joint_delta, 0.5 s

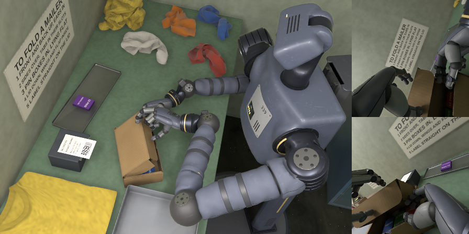R joints -26 18 5 122 74 -30 22, 426 -165 76, 36 89 -27, 93 -36 4, 16, tips 15 32 124, 25 63 126, 5 63 126, -10 40 66, -21 40 59. L joints 70 7 -104 121 -10 -95 62, 438 -105 155, 71 6 -70, -55 67 -50, 63, tips 16 -7 125, 24 -85 125, 7 -85 125, -10 -40 66, -21 -39 60. Torso joints 689. Base. Camera 547 645 1246, -16 -58 -80, -98 17 7

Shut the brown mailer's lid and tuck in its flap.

R502497499487492491518501t500500500i501506501m497495498r499500501l500500500 L517513603520643513463486t500489500i500506500m499506500r500500497l500500498 T499 B500500500
